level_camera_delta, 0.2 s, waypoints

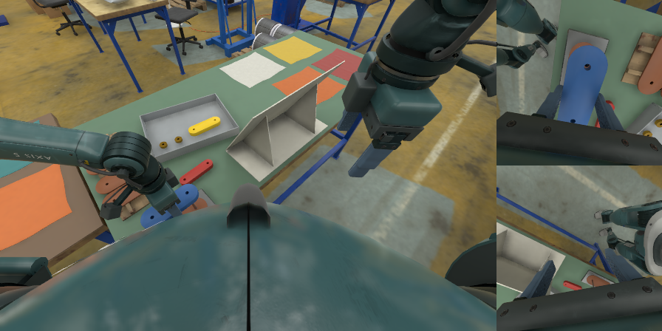R 169 234 204, 0 100 1, -9 1 -100, 88. L -201 457 196, 0 100 0, -68 0 74, 55. Base. Head 0 55. Camera 1420, 0 82 57, 100 0 0

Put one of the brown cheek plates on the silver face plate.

R500500500 L500505500500500500490 B500500500 E500500
